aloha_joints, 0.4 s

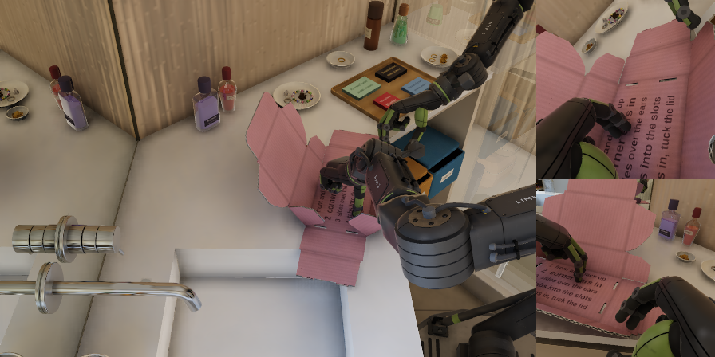R joints 34 82 -81 135 -14 -31 122, 347 -196 898, 15 54 -83, 99 -6 14, 31, tips 15 24 124, 24 69 125, 6 69 125, -10 40 65, -21 39 59. L joints 78 24 -106 100 51 -40 39, 450 -34 868, 1 0 -100, -58 82 0, 70, tips 15 -4 125, 24 -89 126, 6 -89 125, -10 -40 66, -21 -39 59. Torso joints 468. Base. Camera 456 831 1715, 13 -72 -68, -98 -18 0
[1.362, 0.419, -1.847, 1.741, 0.892, -0.696, 0.680, 0.73, 0.015, -0.004, 0.125, 0.024, -0.089, 0.126, 0.006, -0.089, 0.125, -0.010, -0.040, 0.066, -0.021, -0.039, 0.059, 0.586, 1.424, -1.408, 2.359, -0.252, -0.534, 2.129, 0.32, 0.015, 0.024, 0.124, 0.024, 0.069, 0.125, 0.006, 0.069, 0.125, -0.010, 0.040, 0.065, -0.021, 0.039, 0.059, 0.468, 0.000, 0.000, 0.000]

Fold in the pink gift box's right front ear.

[1.361, 0.422, -1.846, 1.745, 0.889, -0.696, 0.682, 0.73, 0.015, -0.004, 0.125, 0.024, -0.089, 0.126, 0.006, -0.089, 0.125, -0.010, -0.040, 0.065, -0.021, -0.039, 0.059, 0.589, 1.424, -1.409, 2.360, -0.246, -0.535, 2.125, 0.35, 0.015, 0.023, 0.124, 0.024, 0.071, 0.126, 0.006, 0.072, 0.126, -0.010, 0.040, 0.066, -0.021, 0.039, 0.060, 0.468, 0.000, 0.000, 0.000]
